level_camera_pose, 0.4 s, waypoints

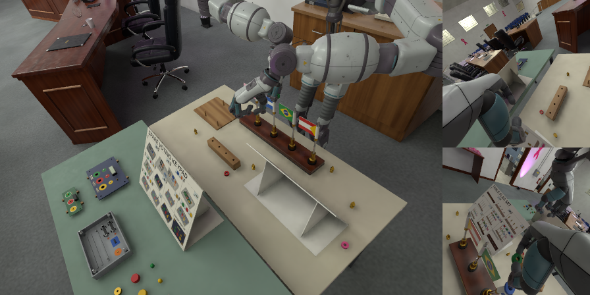R 141 705 919, -1 100 1, -42 0 -91, 10, tips 25 35 134, 26 77 135, 9 55 81. L 14 642 741, -1 100 1, 99 1 12, 19, tips 24 -30 133, 26 -86 135, 9 -54 93. Base. Camera 1017, -10 73 68, 99 14 0
R535676480499600501458500409010t500500500i500500500m500500500 L504661435499600501599501512019t500500500i500500500m500500500 B500500500

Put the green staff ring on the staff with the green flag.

R548679469499600500460500408000t500503499i500497499m500500501 L503661435499600501599501512020t500501500i500500499
